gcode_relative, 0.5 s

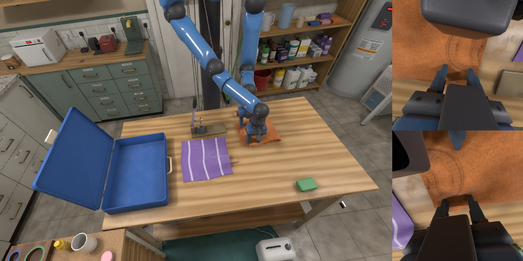R 602 104 23, 0 0 -100, 5 100 0, 48. L 486 99 28, 17 0 -98, -5 -100 -1, 48. Base. Camera 1173 -219 837, -66 2 -75, 13 99 -8

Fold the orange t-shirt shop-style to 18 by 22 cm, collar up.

T1 G91 G1 X0.3 Y0.3 Z-4.0
T2 G91 G1 X0.0 Y0.1 Z-2.9
